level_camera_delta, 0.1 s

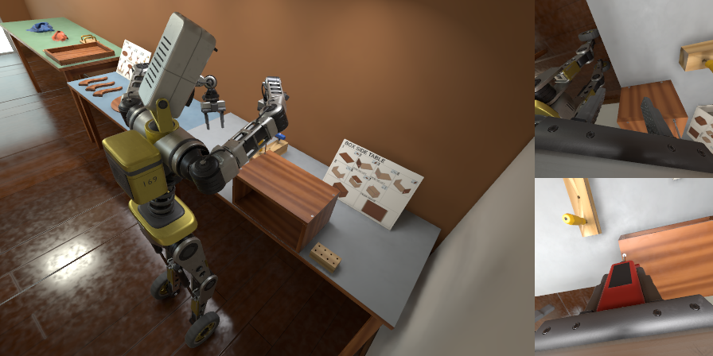R 69 676 1118, 1 100 2, 77 0 -63, 42. L -188 738 1188, 13 94 -32, 93 0 36, 60. Base. Camera 1780, 6 66 75, 100 -9 0

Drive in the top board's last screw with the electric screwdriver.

R500511501500504501490 L501501501500500500500 B500500500
